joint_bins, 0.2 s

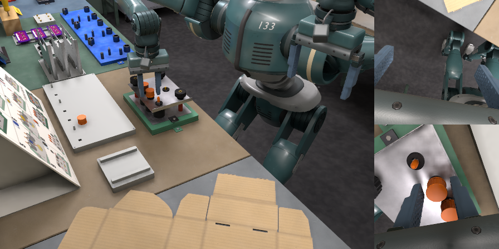R joints 117 41 -108 118 -72 82 12, 382 -141 91, 0 0 -100, 87 -50 0, 37. L joints 156 66 -115 111 -52 115 -133, 309 319 284, 0 0 -100, 0 -100 0, 110. Torso joints 254. Base. Camera 957 594 657, -57 -57 -60, -71 70 0

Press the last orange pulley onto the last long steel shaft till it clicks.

128 128 128 128 128 128 128 87 128 128 128 128 128 128 128 255 128 128 128 128
